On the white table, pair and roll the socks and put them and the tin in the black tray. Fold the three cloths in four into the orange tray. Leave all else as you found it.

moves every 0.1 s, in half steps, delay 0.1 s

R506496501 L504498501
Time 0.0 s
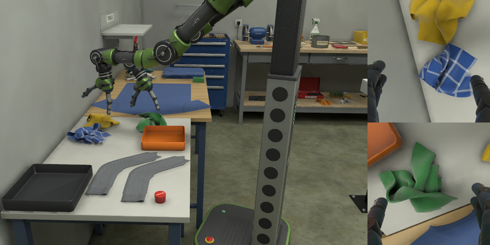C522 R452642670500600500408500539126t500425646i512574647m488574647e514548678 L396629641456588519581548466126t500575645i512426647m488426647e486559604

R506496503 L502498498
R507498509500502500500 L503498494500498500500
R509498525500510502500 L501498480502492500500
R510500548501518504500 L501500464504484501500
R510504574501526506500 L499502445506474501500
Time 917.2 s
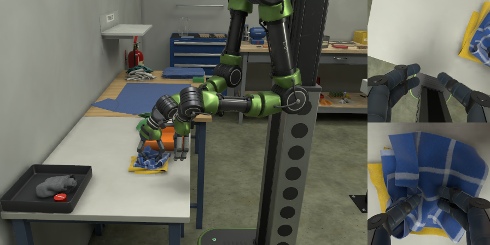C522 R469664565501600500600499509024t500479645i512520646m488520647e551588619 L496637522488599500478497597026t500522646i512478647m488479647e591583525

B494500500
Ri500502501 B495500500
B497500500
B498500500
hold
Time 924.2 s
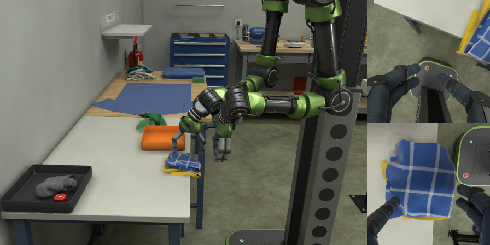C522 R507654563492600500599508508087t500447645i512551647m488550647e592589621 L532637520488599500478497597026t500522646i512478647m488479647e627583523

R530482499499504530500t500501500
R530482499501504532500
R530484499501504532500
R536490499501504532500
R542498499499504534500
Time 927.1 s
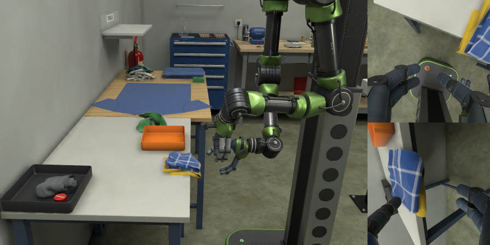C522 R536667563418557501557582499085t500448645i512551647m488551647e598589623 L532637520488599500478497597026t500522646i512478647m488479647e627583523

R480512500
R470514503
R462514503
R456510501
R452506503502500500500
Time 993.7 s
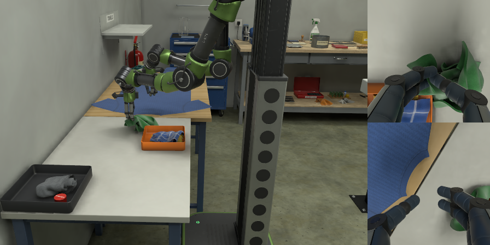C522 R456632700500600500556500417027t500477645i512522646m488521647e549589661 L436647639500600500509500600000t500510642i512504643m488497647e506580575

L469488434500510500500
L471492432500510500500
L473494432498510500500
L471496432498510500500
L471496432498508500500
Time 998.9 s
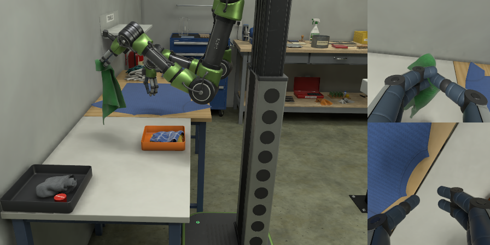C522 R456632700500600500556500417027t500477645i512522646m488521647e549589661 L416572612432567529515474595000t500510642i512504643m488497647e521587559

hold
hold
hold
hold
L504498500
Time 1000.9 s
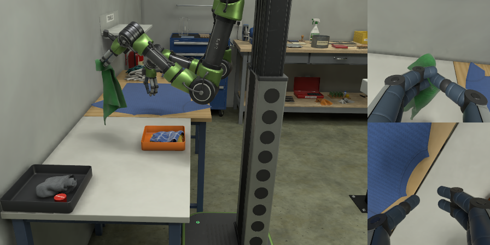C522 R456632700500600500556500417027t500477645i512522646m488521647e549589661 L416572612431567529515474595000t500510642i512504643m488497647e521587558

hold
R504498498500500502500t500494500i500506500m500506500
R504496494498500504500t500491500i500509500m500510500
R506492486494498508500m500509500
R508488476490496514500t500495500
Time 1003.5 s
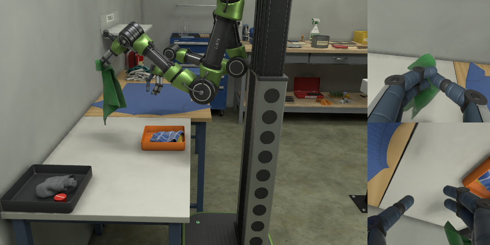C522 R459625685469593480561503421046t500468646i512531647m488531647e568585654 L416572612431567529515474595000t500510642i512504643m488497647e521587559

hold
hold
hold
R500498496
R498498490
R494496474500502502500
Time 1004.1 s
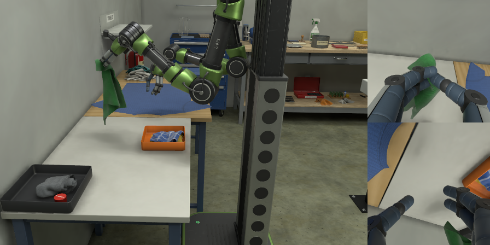C522 R459625685469593480561503421046t500468646i512531647m488531647e568585654 L416572612431567529515474595000t500510642i512504643m488497647e521587559

R489494458
R485492440498504504500
R481490430496506504500
R479488422496506506500
R477488420496506506500
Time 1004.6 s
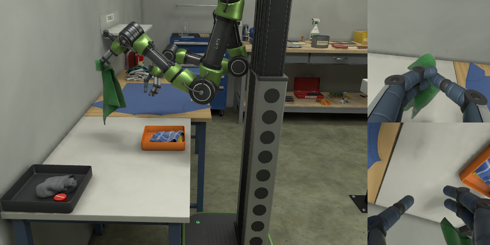C522 R456624676467592480559503419046t500468646i512531647m488531647e569585659 L416572612431567529515474595000t500510642i512504643m488497647e521587559

R477488418496506508500
R479490420494506508500
R485490426490504512500
R493490432486504516500
R501490438482502522500
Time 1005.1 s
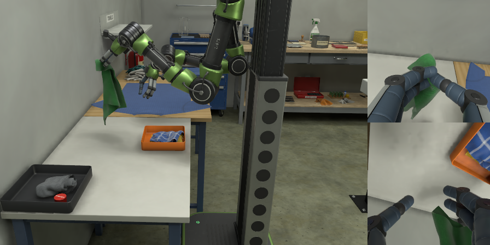C522 R451622657460589478555503416046t500468646i512531647m488531647e568585667 L416572611431567529515474595000t500510642i512504643m488497647e521587559

R507492442480502526500
R509492446478502528500
R511494446478502530500
R509494446478500530500
R509494446478500530500
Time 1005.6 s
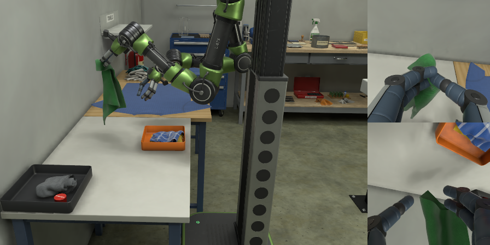C522 R451620646445577468552502415046t500468646i512531647m488531647e574583672 L416572611431567529515474595000t500510642i512504643m488497647e521587558

R509494452480500526500
R509494458484500522500
R508496470488500516500
R504496482492500510500
R504498492496500506500
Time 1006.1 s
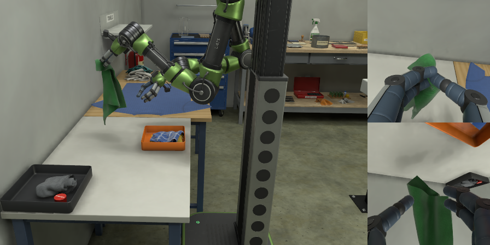C522 R452619636432561459552500415046t500468646i512531647m488531647e578580680 L416572612431567529515474595000t500510642i512504643m488497647e521587559

hold
hold
R502500500
hold
hold
hold
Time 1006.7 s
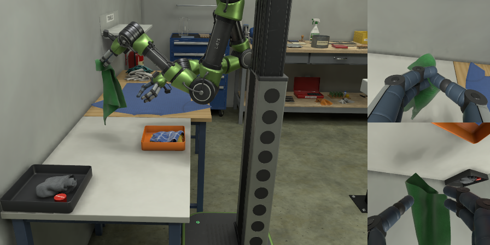C522 R453619636431559458552500415046t500468646i512531647m488531647e578580681 L416572612431567529515474595000t500510642i512504643m488497647e521587559

hold
R502500500
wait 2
R502498498500502500500
R500498494500504500500
R498494484498508502500
R496492472498514506500
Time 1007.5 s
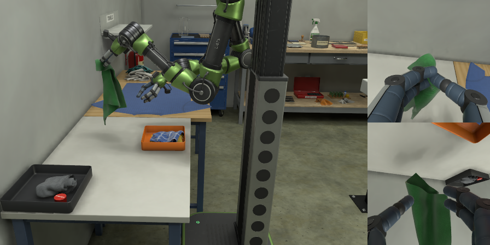C522 R452619635430559459551500414046t500468646i512531647m488531647e578580681 L416572612431567529515474595000t500510642i512504643m488497647e521587559

R494490462498520508500
R491486454496526510500
R489486448496528510500
R489484446496528510500
R489486448500526512500
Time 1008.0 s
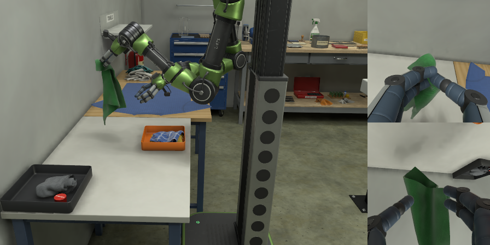C522 R450616626420553471534501406046t500468646i512531647m488531647e564584684 L416572612431567529515474595000t500510642i512504643m488497647e521587559

R487486452502524512500
R485488458506520512500
R482488462508516512500
R478492468508512510500 L502498500
R474498474508510508500
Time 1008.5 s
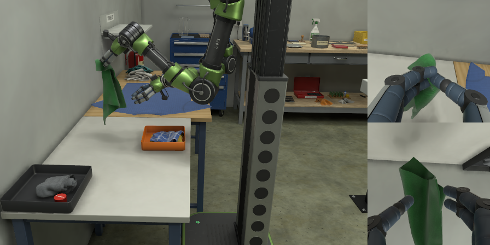C522 R446614618413547485521506402046t500468646i512531647m488531647e553587678 L416572611431567529515474595000t500510642i512504643m488497647e521587559

R472504482
R468510488
R466514492500500502500
R466518494500500502500
R466518496
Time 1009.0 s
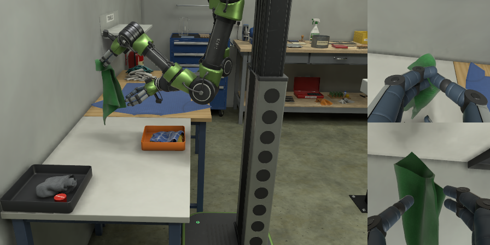C522 R439616615411544489517509402046t500468646i512531647m488531647e547588670 L416572611431567529515474595000t500510642i512504643m488497647e521587559

R466516496
R468514496
R474512496
R482510496
hold
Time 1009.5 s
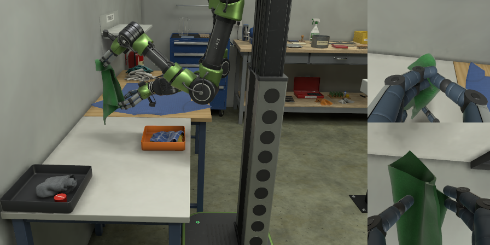C522 R432619614411544489517509402046t500468646i512531647m488531647e544589665 L416572611431567529515474595000t500510642i512504643m488497647e521587559

R498502500
hold
hold
hold
hold
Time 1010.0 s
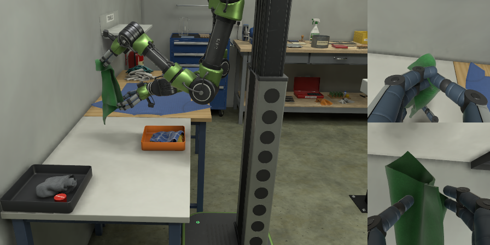C522 R431620614411544489517509402046t500468646i512531647m488531647e543589665 L416572611431567529515474595000t500510642i512504643m488497647e521587559

hold
hold
hold
hold
hold
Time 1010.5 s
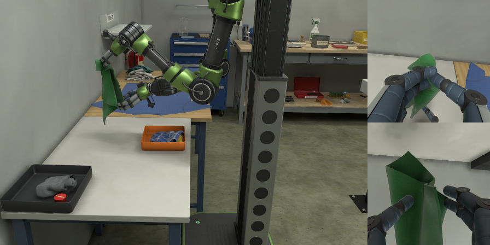C522 R431620614411544489517509402046t500468646i512531647m488531647e543589665 L416572611431567529515474595000t500510642i512504643m488497647e521587559

hold
Rt500503500i500497500m500496500
R500498500t500505500i500495500m500495500
Rt500505500m500495500
Rt500505500i500495500m500495500
Rt500505500i500495500m500495500
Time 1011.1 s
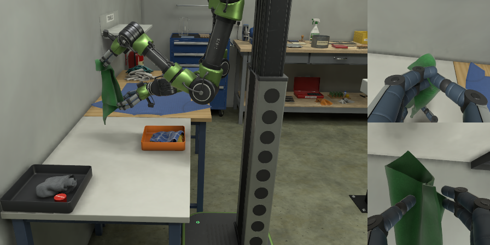C522 R431620614411544489517509402038t500472646i512527646m488527647e543589665 L416572611431567529515474595000t500510642i512504643m488497647e521587559

Rt500505500i500495500m500495500
Rt500505500i500495500m500495500
Rt500505500i500495500m500495500
Rt500505500i500495500m500495500
Rt500505500i500495500m500495500
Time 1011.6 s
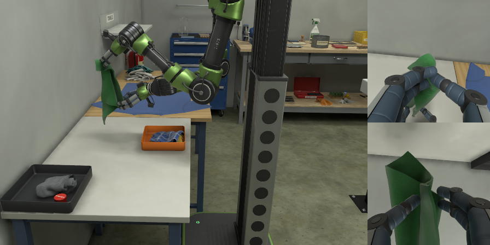C522 R431620614411544489517509402024t500479645i512520646m488520647e543589665 L416572611431567529515474595000t500510642i512504643m488497647e521587559

Rt500505500i500495500m500495500
Rt500505500i500495500m500495500
Rt500505500i500495500m500495500
Rt500505500i500495500m500495500
Rt500505500i500495500m500495500
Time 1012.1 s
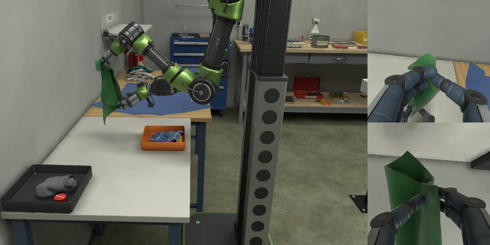C522 R431620614411544489517509402010t500486646i512513647m488513647e543589665 L416572611431567529515474595000t500510642i512504643m488497647e521587559

Rt500505500i500495500m500494500
Rt500506500i500495500m500494500
Rt500506499i500494499m500493499
Rt500505499i500493499m500492499
Rt500502499i500493499m500492499
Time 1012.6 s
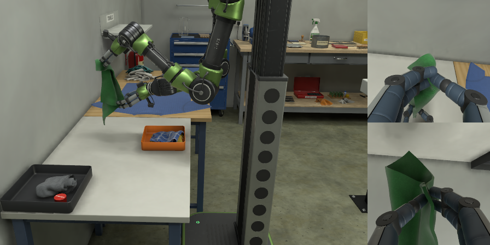C522 R431620614411544489517509402001t500491647i512509647m488509648e543589665 L416572611431567529515474595000t500510642i512504643m488497647e521587559

Ri500493499m500492498
Rt500508497i500495498m500493497
Rt500517493i500490495m500488494
Rt500525487i500484491m500482490
Rt500526485i500482490m500480489
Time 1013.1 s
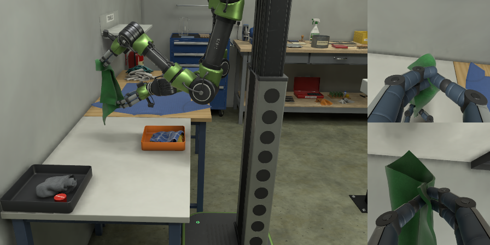C522 R431620614411544489517509402000t500490647i512506648m488506648e543589665 L416572611431567529515474595000t500510642i512504643m488497647e521587559

R502498498t500525486
hold
hold
R502498498
hold
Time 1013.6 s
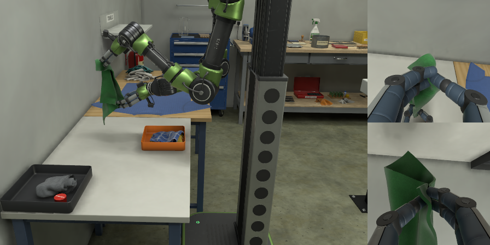C522 R431619613411544489517509402000t500491647i512505647m488506648e543589665 L416572611431567529515474595000t500510642i512504643m488497647e521587559

hold
hold
R502498498
hold
hold
hold
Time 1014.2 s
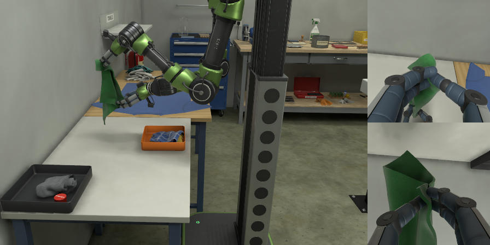C522 R431619613411544489517509402000t500491646i512505647m488506648e543589664 L416572611431567529515474595000t500510642i512504643m488497647e521587559

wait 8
R502498502502500500500 L502498498
R502496502504498500500 L504498496502498500500
R504490504508496498500 L506496488502496498500
R504484508512492498500 L510494480504494496500
R506480510516490498500 L512490470504492496500
R508476512520486496500 L514490464506490496500
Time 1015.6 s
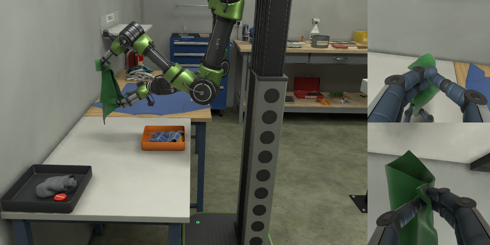C522 R431618614412546489520514403000t500491646i512505647m488506648e544589666 L416572609432567528513473595000t500510642i512504643m488497647e522587558

R508474514522486496500 L514490462506488496500
R508472514524484496500 L516490460506488494500
R508472514524484498500 L514490460504488494500
R508474514524484498500 L514490460504488494500
R508472514524486498500 L516494460506486494500
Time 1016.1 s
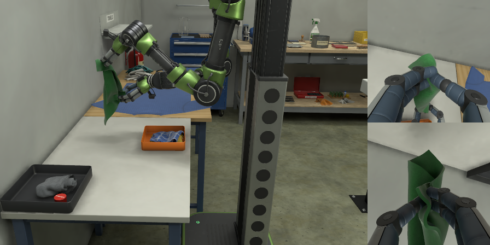C522 R432613616414550487530527409000t500491646i512505647m488506648e547589668 L419570602432568526505469595000t500510642i512504643m488497647e525587556

R508472512524484496500 L518496460506486494500
R508472512526482496500 L520502460508486494500
R510472510528482498500 L522508462508484494500
R510472510528482498500 L524514462508484492500
R510472510530480498500 L524516462508482492500
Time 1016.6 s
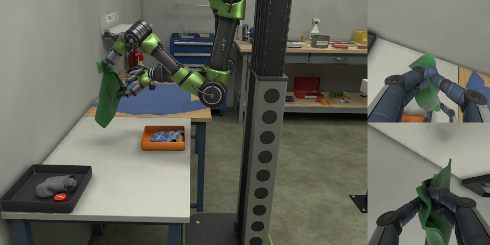C522 R434608619417555486542542420000t500492646i512505647m488506648e550588671 L422570593433570523494464593000t500510642i512504643m488497647e530588554

R508472510530480498500 L524518462508484492500
R508472510530480498500 L524518462508484492500
R510474510528480498500 L524518464508484492500
R510472510528480498500 L524518466508482492500
R508472508528478498500 L524524468508482492500
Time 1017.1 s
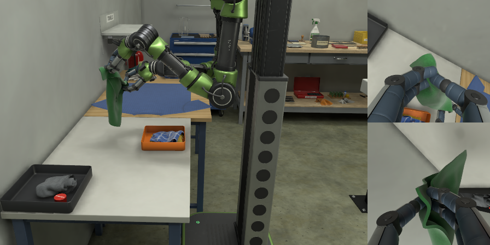C522 R436602621421560487554558439000t500492646i512505647m488506648e554587674 L427574584435573519479459589000t500510642i512504643m488497647e539589553

R508472506528478498500 L524526472508484492500
R508472504526478498500 L524530478508484492500
R506470504526478496500 L524532482506484492500
R506470504526478496500 L524534486506484492500
R506470502526478496500 L526536486506484490500t500487494
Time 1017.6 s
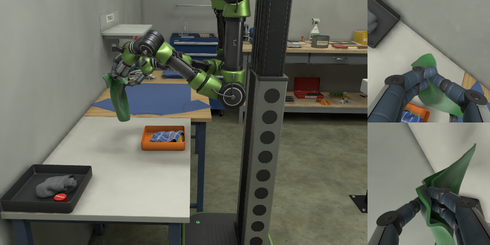C522 R437597622424564487563566459000t500492646i512505647m488505647e557587675 L431580579437576515467456583000t500510642i512504643m488497647e547589553

R508470502524480496500 L526536486506486490500
R508470502524480496500 L524534486506486490500
R508474502522480496500 L522530488504486492500
R506478502520484496500 L518526488504488494500
R504484502514488498500 L514518492504492496500
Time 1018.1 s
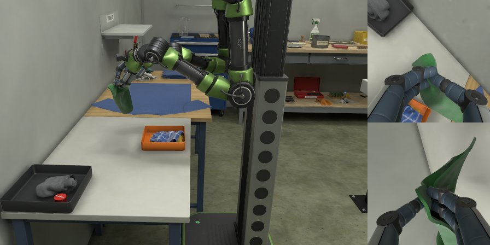C522 R438590623429570488570569484000t500492646i512505647m488505647e558587675 L436588576441580512454455577000t500510642i512504643m488497647e556588552

L510510494
L506504498
hold
hold
hold
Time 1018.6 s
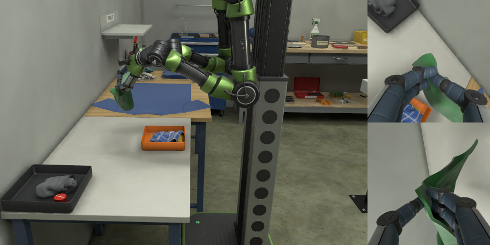C522 R438589623430571489571569490000t500492646i512505647m488505647e558587674 L438590575442581512452455575000t500510642i512504643m488497647e558587552

hold
L502500502
hold
hold
hold
